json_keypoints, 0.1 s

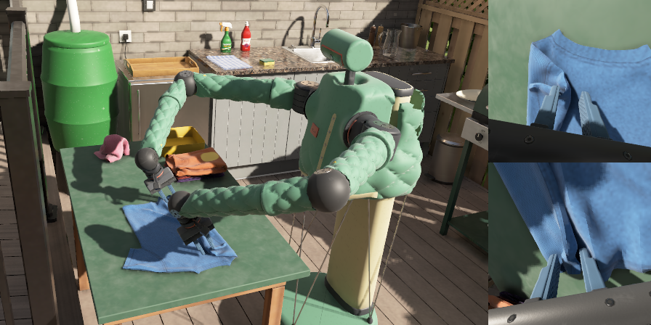R 713 -176 824, -45 0 -89, 89 0 -45, 28. L 702 204 837, -44 0 -90, 90 0 -44, 28. Base. Camera 1232 1521 1856, -40 -81 -44, -91 41 7
{"right": {"points": [767.1, -175.7, 931.3, 691.3, -176.0, 835.2, 734.4, -176.1, 813.4]}, "left": {"points": [754.2, 203.6, 945.0, 723.3, 203.7, 826.5, 680.1, 203.7, 847.6]}, "base": [0.0, 0.0, 0.000]}

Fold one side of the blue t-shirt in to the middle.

{"right": {"points": [781.0, -174.2, 938.4, 715.7, -174.5, 834.8, 761.1, -174.5, 817.6]}, "left": {"points": [754.0, 198.6, 972.4, 736.5, 199.2, 851.6, 693.9, 199.1, 866.2]}}
